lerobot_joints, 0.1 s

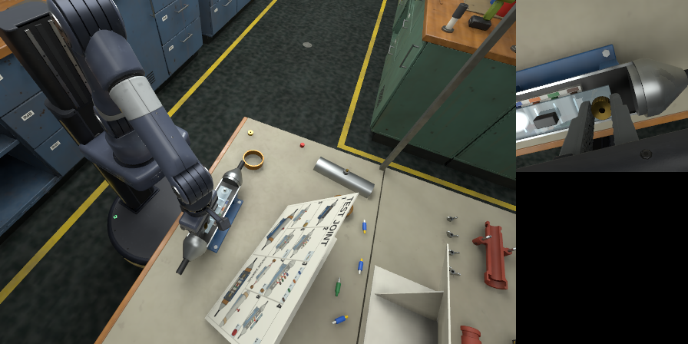R joints 17 29 95 0 56 154, 457 -121 106, 0 0 -100, 15 -99 0, 21. Torso joints 455. Base. Camera 680 -304 785, -23 51 -83, 86 51 8
{"j1.pos": 17.1, "j2.pos": 29.3, "j3.pos": 94.6, "j4.pos": 0.1, "j5.pos": 56.0, "j6.pos": 154.1, "grip.pos": 19, "t1.pos": 454.7, "forward.pos": 0.0, "left.pos": 0.0, "turn_left.pos": 0.0}

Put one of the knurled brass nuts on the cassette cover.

{"j1.pos": 17.1, "j2.pos": 29.4, "j3.pos": 94.8, "j4.pos": 0.0, "j5.pos": 55.8, "j6.pos": 154.6, "grip.pos": 32, "t1.pos": 454.6, "forward.pos": -0.1, "left.pos": 0.0, "turn_left.pos": 0.0}
